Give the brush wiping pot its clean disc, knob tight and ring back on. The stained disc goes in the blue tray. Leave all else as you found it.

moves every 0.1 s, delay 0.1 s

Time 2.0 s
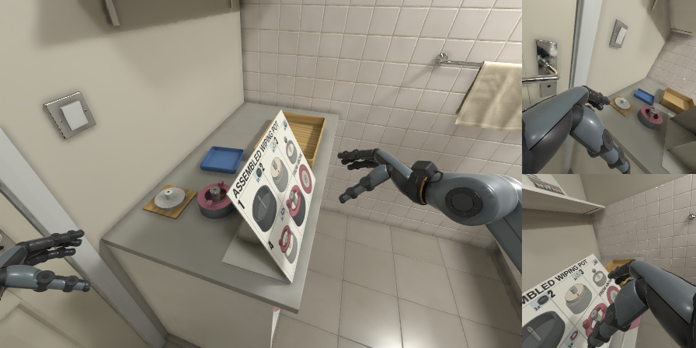C539 R548585351427561530524482596096t517487622i529606624m506607625r482607621e612599241 L415599309564559549561499421096t517513622i529394624m506393625r482393621e393590180 E487539

hold
R500498500 L500498500
R500493500e500493500 L500493500e500493500
R500486500e500485499 L500486500e500485500
R500480500e500479500 L500479500e500480500
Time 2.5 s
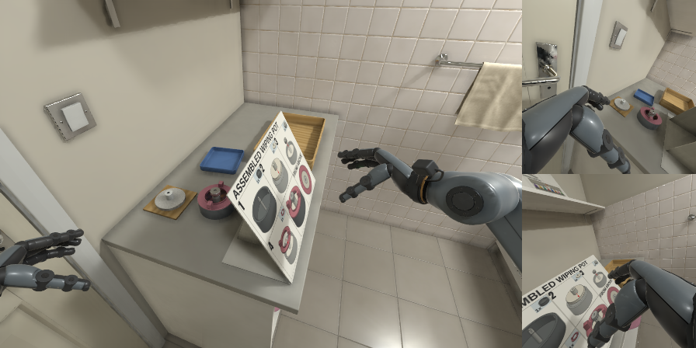C539 R548584351427561530524482596096t517487622i529606624m506607625r482607621e612600241 L415598309564559549561499421096t517513622i529394624m506393625r482393621e393590180 E487539

R500475500e501478502 L500475499e499478501
R500475500e501478502 L500475500e499478501
R500477500e501478501 L500477500e499478501
R500478500e500479500 L500479500e500479500
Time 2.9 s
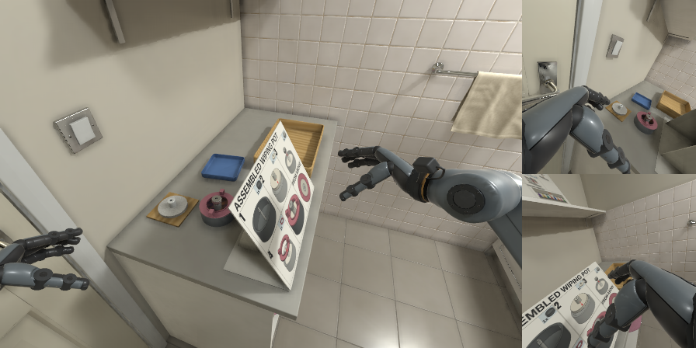C539 R548583351427562530524482596096t517487622i529606624m506607625r482607621e612600242 L415597309564559549561499421096t517513622i529394624m506393625r482393621e392590180 E487539

R500479500e500480500 L500480500e500479500
R500480500e500480499 L500480500e500480500
R500480500e500480500 L500479500e500480500
R500480500e500480499 L500480500e500480500
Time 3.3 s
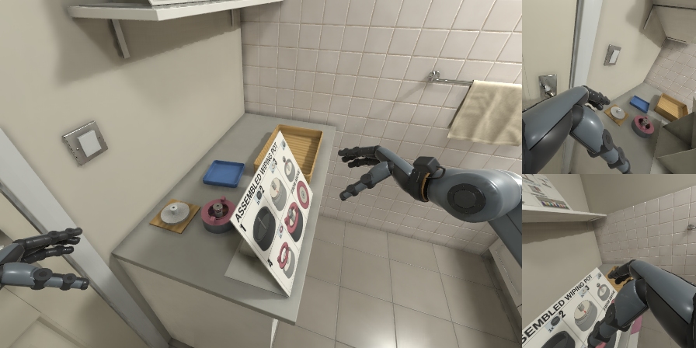C539 R548583351427562530524482596096t517487622i529606624m506607625r482607621e612600242 L415597309564559549561499421096t517513622i529394624m506393625r482393621e392590180 E487539

R500480500e500480499 L500480500e500480500
R500480500e500480499 L500480500e500480500
R500481500e499480499 L500481500e501480500
R500486500e498482496 L500486500e502481499
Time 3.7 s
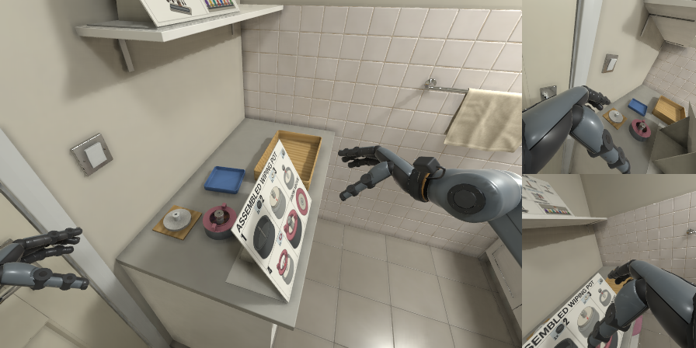C539 R547583351427562530524482596096t517487622i529606624m506607625r482607621e612600242 L415597309564559549561499421096t517513622i529394624m506393625r482393621e392590180 E487539

R500493500e498489497 L500493500e502488499
hold
hold
hold
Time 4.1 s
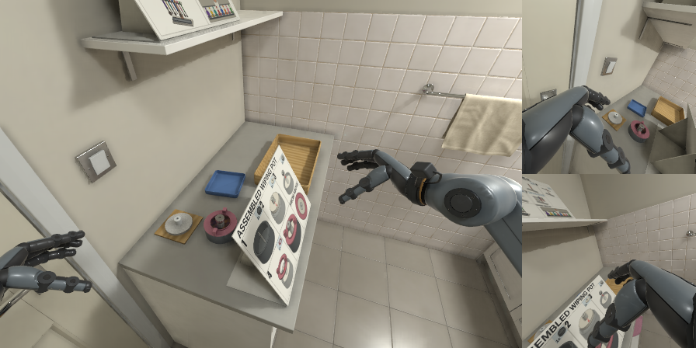C539 R548585351427561530524482596096t517487622i529606623m506607625r482607621e612599241 L415599309564559549561499421096t517513622i529394624m506393625r482393621e393590180 E487539

hold
hold
L501500500500499499500
L503502502500498494500e499499499
L505505504501495486500e500498498
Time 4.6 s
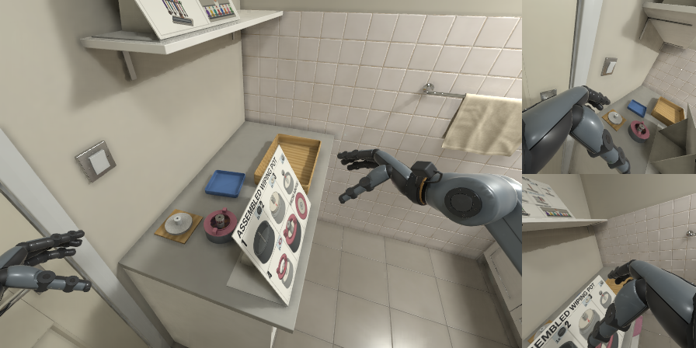C539 R547585351427561530524482596096t517487622i529606623m506607625r482607621e612599241 L415599310565558549562498421096t517513622i529394623m506393625r482393621e393590180 E487539

L506509506501491477500e500497497
L507513507500487469500e499495496
L505517506500484462500e500494496
L501523502499480456500e502494494
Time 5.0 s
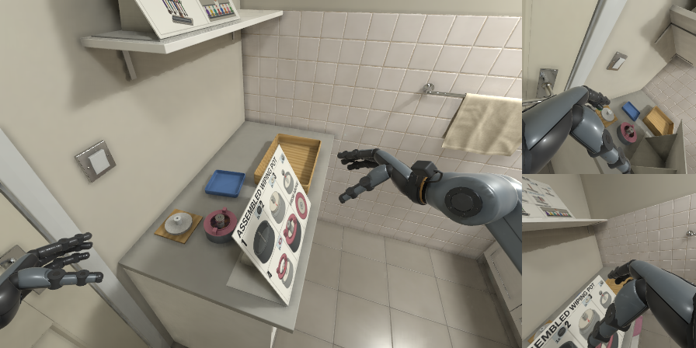C539 R547585351427561530524482596096t517487622i529606623m506607625r482607621e612599241 L419602313574531560567474431096t517513622i529394623m506393625r482393621e393588178 E487539

L496530498498477452500e501493493
L492535492497474451500e500492494
L486542484496472452500e501491493
L484545477497471454500e501491493
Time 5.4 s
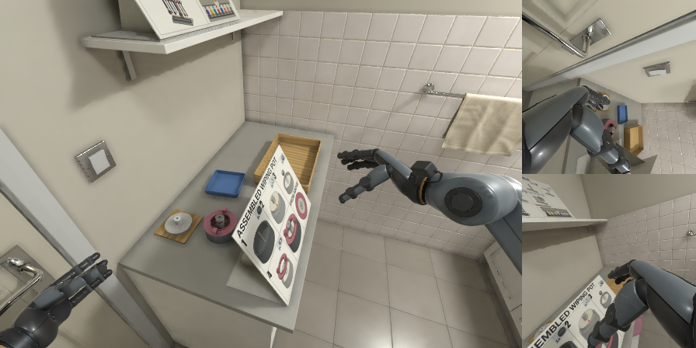C539 R548585351427562530524482596096t517487622i529606623m506607625r482607621e612599241 L416612312558490581556432452096t517513622i529394623m506393625r482393621e393585176 E487539

L482546471497472459500e501492494
L483543467497474465500e501492494
L485537468498477471500e501493495
L489529472499481478500e501495496
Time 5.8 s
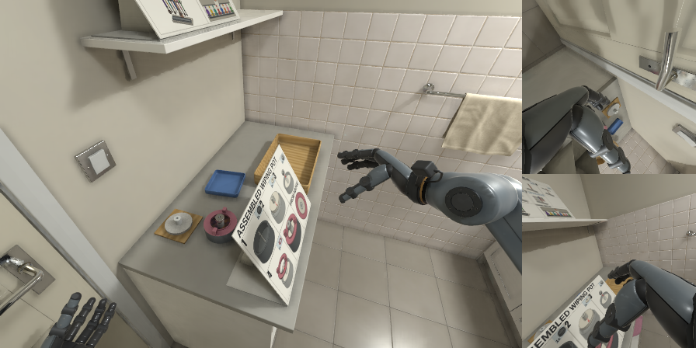C539 R548585351427561530524482596096t517487622i529606623m506607625r482607621e612599241 L407633299503473596516405472096t517513622i529394623m506393625r482393621e393581173 E487539

L493521479499486486500e501497497
L496511488499492493500e501498497
L499504495
L500501499500500499500
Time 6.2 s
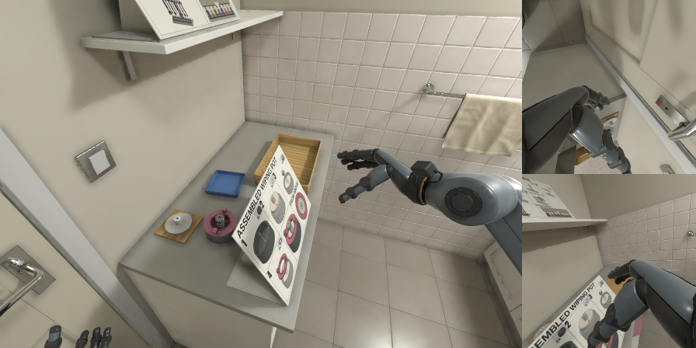C539 R547585351427561530524482596096t517487622i529606623m506607625r482607621e612599241 L403641292481475595503403475096t517513622i529394623m506393625r482393621e394580173 E487539

hold
hold
hold
Lr500504501
Lr502523500
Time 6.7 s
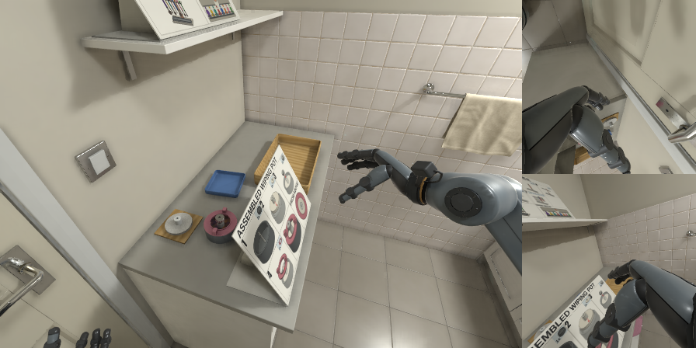C539 R548585351427561530524482596096t517487622i529606623m506607625r482607621e612599241 L403641292481475595503403475096t517513622i529394623m506393625r482393621e393580173 E487539

Lr505557482
Lr504559456
Lr502538451
hold
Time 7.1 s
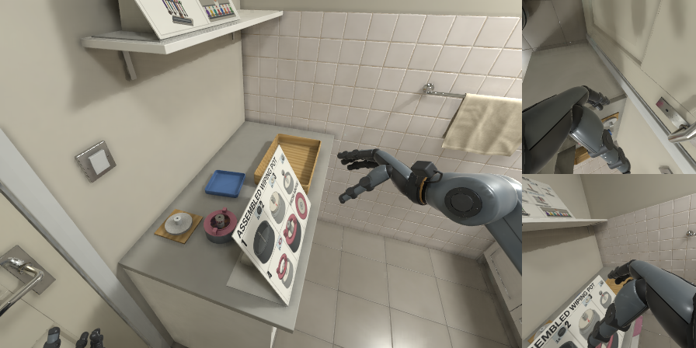C539 R547585351427561530524482596096t517487622i529606623m506607625r482607621e612599241 L403641292481475595503403475096t517513622i529394623m506393625r487449602e393580173 E487539

hold
Lr500500494
Lr500499496 B500500498
B503500491
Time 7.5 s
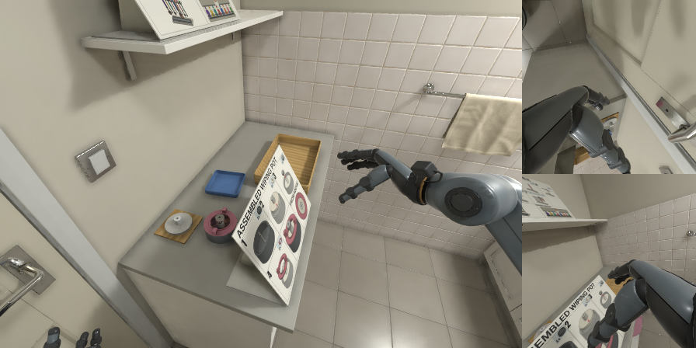C539 R547585351427561530524482596096t517487622i529606623m506607625r482607621e612599241 L403641292481475595503403475096t517513622i529394623m506393625r487460569e393580173 E487539

B506500477
R501500501 B510500462
L501500503 B514499449
R502501501 B517499438
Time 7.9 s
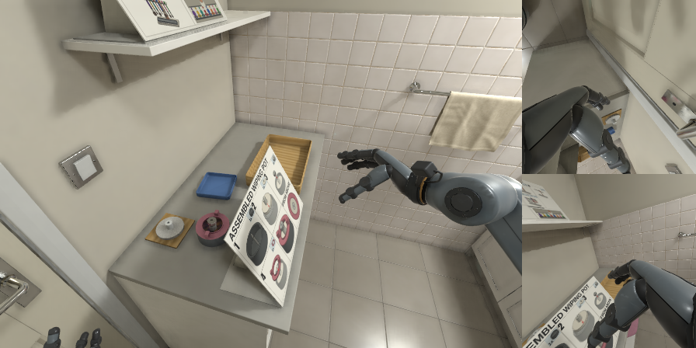C539 R548585351427562530524482595096t517487622i529606623m506607625r482607621e612599240 L403641292481475595503403475096t517513622i529394623m506393625r487460567e393580176 E487539

B518499431
R501500500 B520499427
B521499425
B520498425
